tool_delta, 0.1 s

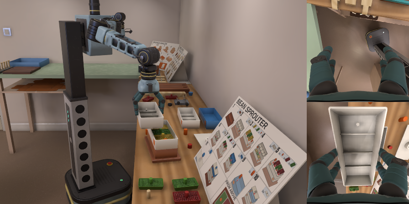R -15 371 980, 0 100 1, 99 -1 16, 84, tips 19 -49 131, 19 51 131, -19 51 131, -19 -49 131. L -252 240 2048, 0 100 0, 16 0 -99, 112, tips 19 66 131, 19 -66 131, -19 -66 131, -19 66 131. Base. Camera 543, 0 32 95, 100 -1 0

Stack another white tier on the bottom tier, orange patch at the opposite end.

R481484511500499498485t500519500i500471499m500472499r500527499 L500500500500500500500i500500500m500500500 B500500500
